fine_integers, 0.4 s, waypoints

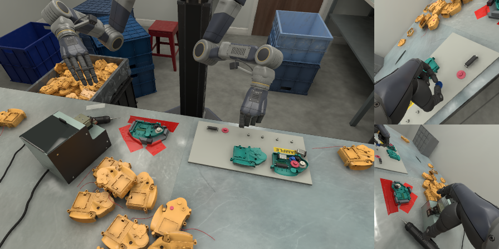R 513 -240 193, 24 24 -94, 66 67 34, 96, tips 15 -12 123, 21 106 124, 4 106 125, -13 107 122, -28 104 102. L 483 297 56, 0 1 -100, -98 21 0, 1, tips 18 -34 106, 19 -56 108, 7 -45 63, -10 -41 57, -22 -41 52. Base. Camera 1067 217 611, -69 -15 -71, -22 98 0
51312,-23966,19312,11353,27471,4847,9600,1494,-1202,12307,2111,10564,12424,395,10632,12533,-1254,10668,12163,-2815,10435,10223,48347,29701,5611,-19757,24384,114,138,1777,-3415,10621,1887,-5627,10792,658,-4479,6323,-999,-4125,5701,-2171,-4137,5158,0,0,0

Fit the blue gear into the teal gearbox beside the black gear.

51322,-23955,19306,11354,27471,4855,9600,1492,-1200,12307,2112,10562,12425,393,10631,12533,-1256,10666,12164,-2816,10434,10224,49746,20928,6509,-19211,24893,90,54,1856,-3828,10413,1955,-5219,10579,660,-4494,6321,-1005,-4233,5647,-2122,-4100,5166,1,2,0
